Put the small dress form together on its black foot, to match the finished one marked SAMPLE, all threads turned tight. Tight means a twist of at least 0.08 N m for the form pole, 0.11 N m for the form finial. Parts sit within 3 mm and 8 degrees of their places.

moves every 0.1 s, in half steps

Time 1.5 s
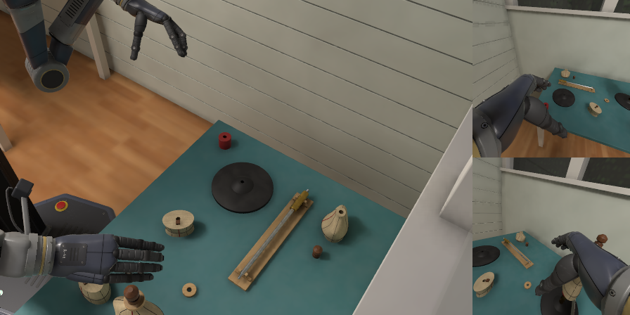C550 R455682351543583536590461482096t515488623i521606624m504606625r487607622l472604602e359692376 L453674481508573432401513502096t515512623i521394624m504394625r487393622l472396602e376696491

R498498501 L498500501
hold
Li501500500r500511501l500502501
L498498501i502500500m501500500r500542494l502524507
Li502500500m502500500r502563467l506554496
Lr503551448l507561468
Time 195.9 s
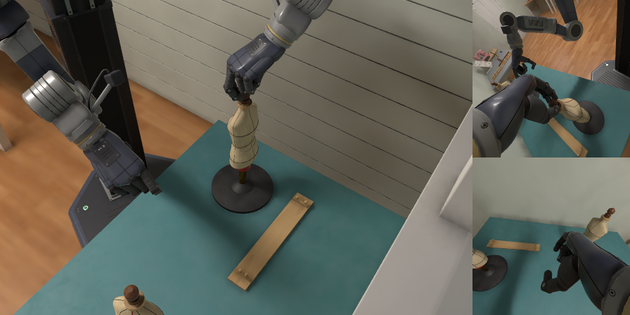C550 R459678389534591525558500419030t516516607i516578608m506544574r490540566l478540559e407687448 L506662434500600500593500538012t518466624i524440625m507439625r490457556l478458551e538632514

L499498502500526500500
L497498501500548500500
L498498499501560498500t495471487e499488442
L498498499501558498500
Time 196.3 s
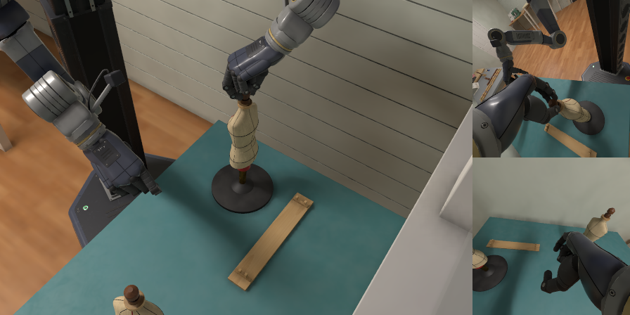C550 R459678389534591525558500419030t516516607i516578608m506544574r490540566l478540559e407687448 L506662434500600500600500509011t519466624i524440625m506439625r490457556l478458551e538631506

L497498501500536500500
Lt491472487
L499498502
Lt489472486
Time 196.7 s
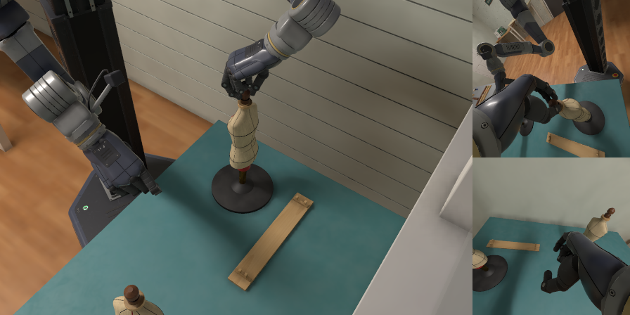C550 R459678389534591525558500419030t516516607i516578608m506544574r490540566l478540559e407687448 L506662434499600500600501493010t521465624i524441625m506440625r490457556l478458551e538631501

Lt496479491i497512495m500511495
L499496502t496492498i499504499m500504499
Lt500501500i500499500m500499500
L499496502t499502500i500498500m500498500
Lt499503500i500497500m500497500
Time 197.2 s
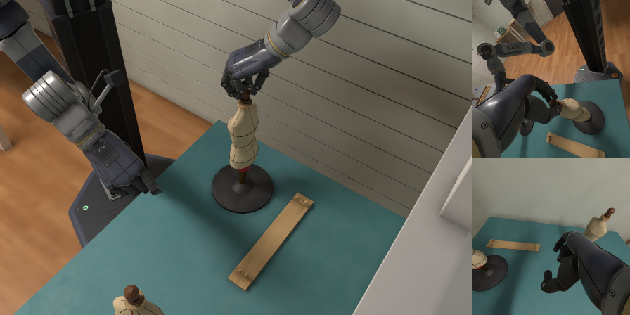C550 R459678389534591525558500419030t516516607i516578608m506544574r490540566l478540559e407687448 L506662434499600500600501493015t522467624i525438626m506437625r490457556l478458551e538630501

Lt499504500i500497500m500497500
Lt497507500i500493499m500493499r500502503l500502504
Lt496506500m500492499r501503504l500501503
Lt496504500i499496500m500496500r500502507l501502505
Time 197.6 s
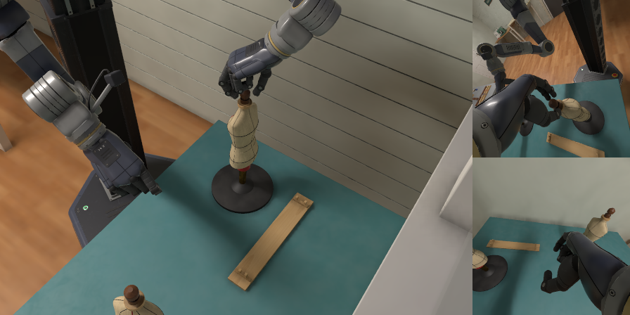C550 R459678389534591525558500419030t516516607i516578608m506544574r490540566l478540559e407687448 L506662434499600500600501493029t518474624i524431625m506429625r490459559l478459554e538630501

L497496501t497505501i499496501m500497501l500500503
L497480501t498508501i500493501m500495501r500501503l500500503e503470502
L498464503i500494500r500500502l500500502e505452503
L507460514506490499500r500500502e505460515
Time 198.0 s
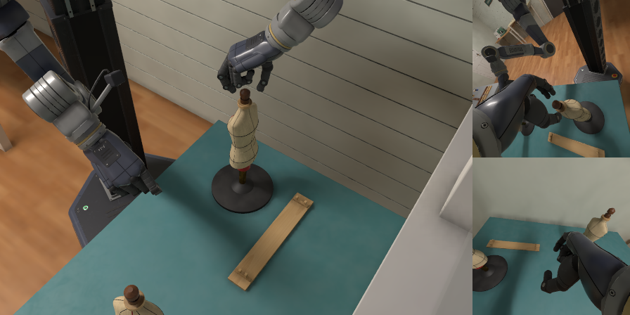C550 R459678389534591525558500419030t516516607i516578608m506544574r490540566l478540559e407687448 L506658434500600500600500493041t516481625i524425626m506425626r490460564l478460557e538625502

L517466528512480503500r500500502l501500501e504478524
L528480537517474504500l501500501e503490535
L532494542518472505500r500500501e503494540
L531502544520470506500l500501501
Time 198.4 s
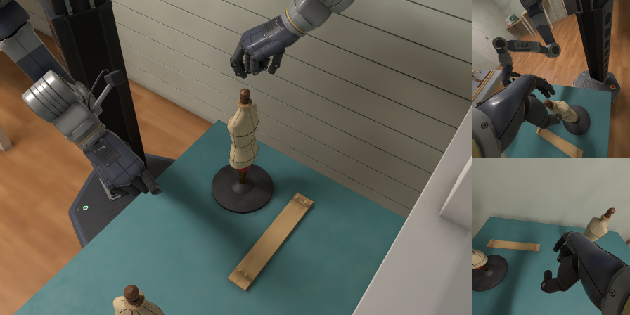C550 R459679389534591525558500419030t516516607i516578608m506544574r490540566l478540559e407687448 L513654443495599513599503514044t515482625i524424625m506424626r490460566l479460559e539621509

L531502544519470503500
L531502544519470503500
L533502545518470505500
L534500543518470505500e497492538
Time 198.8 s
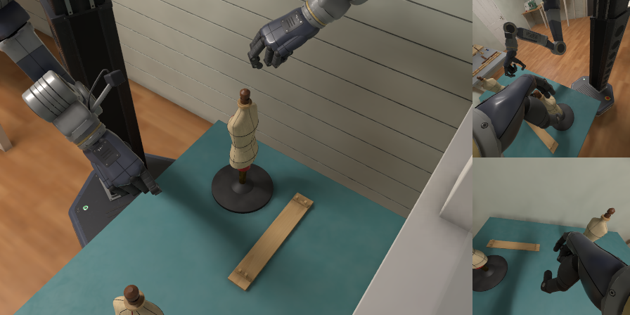C550 R459678389534591525558500419030t516516607i516578608m506544574r490540566l478540559e407687448 L520654453487596525593503537044t515482625i524424625m506424626r490460566l478461559e539622519

L530500541519472503500
L523500534515476503500
L515502524511484502500
L507500512506492502500
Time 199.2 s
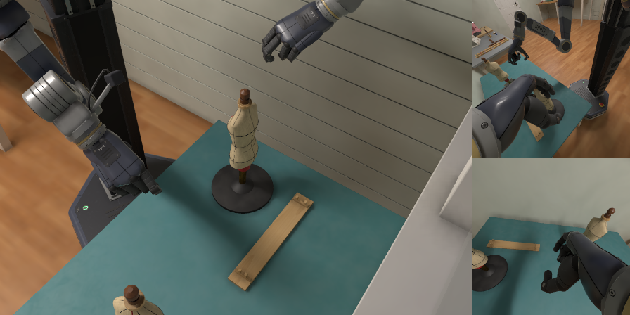C550 R459678389534591525558500419030t516516607i516578608m506544574r490540566l478540559e407687448 L525654460481593532586500551044t515482625i524424625m506424626r490460566l478461559e538621526

hold
hold
hold
hold
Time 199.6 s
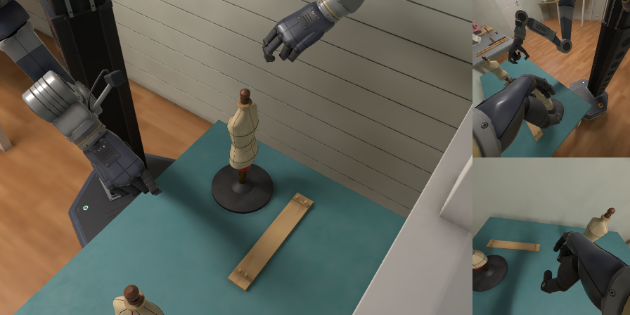C550 R459678389534591525558500419030t516516607i516578608m506544574r490540566l478540559e407687448 L526654460480593532586500551044t515482625i524424625m506424626r490460566l478461559e538621526

hold
hold
hold
hold
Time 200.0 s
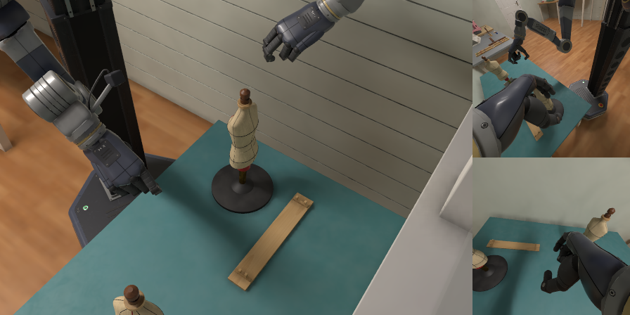C550 R459678389534591525558500419030t516516607i516578608m506544574r490540566l478540559e407687448 L526654460480593532586500551044t515482625i524424625m506424626r490460566l478461559e538621526

hold
hold
hold
hold
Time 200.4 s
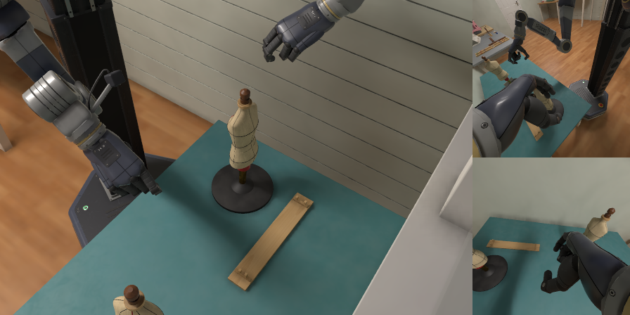C550 R459678389534591525558500419030t516516607i516578608m506544574r490540566l478540559e407687448 L526654460480593532586500551044t515482625i524424625m506424626r490460566l478461559e538621526

done
